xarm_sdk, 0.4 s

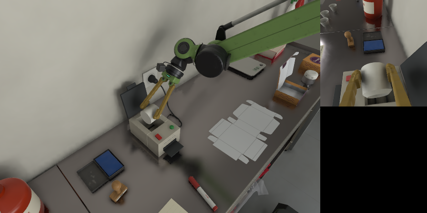R 854 392 1045, 4 68 -73, 99 5 11, 54. Camera 394 773 1631, 53 -50 -69, -69 -72 -1
arm.set_servo_cartesian([854.5, 392.2, 1044.5, 171.7, -42.6, 98.5])
arm.set_gripper_position(474)

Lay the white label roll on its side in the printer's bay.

arm.set_servo_cartesian([870.5, 381.3, 1041.3, 180.3, -45.1, 89.7])
arm.set_gripper_position(397)
